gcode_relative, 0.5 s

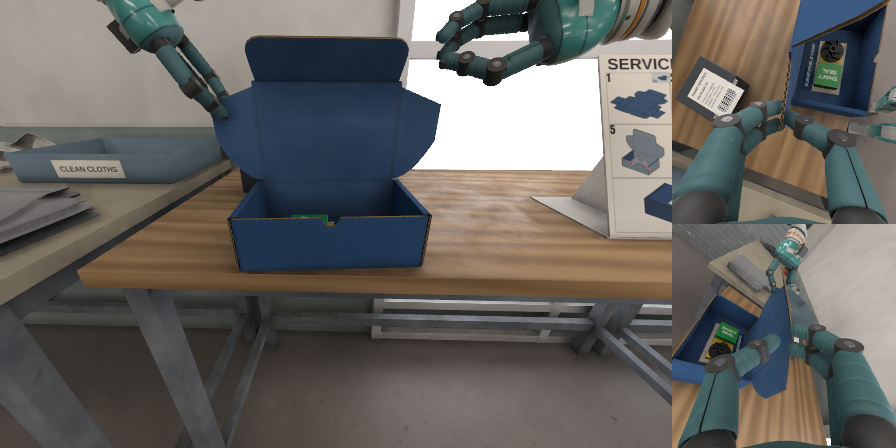R 561 -147 251, 25 95 -20, 70 -4 71, 9, tips 0 -13 143, 12 15 146, -12 12 144. L 604 162 186, 22 -49 -85, -97 -20 -14, 0, tips 0 7 143, 12 -7 145, -12 -8 145. Base. Head -1 26. Camera 192 -2 199, 90 -1 -44, -2 -100 0

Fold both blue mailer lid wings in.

T1 G91 G1 X4.0 Y-28.9 Z-0.7 A-6.2 B48.1 C-25.6 S19.4
T1 M100 (thumb) 0.0 -3.9 1.1
T1 M100 (index) 0.0 3.0 0.9
T1 M100 (middle) 0.0 3.9 1.0
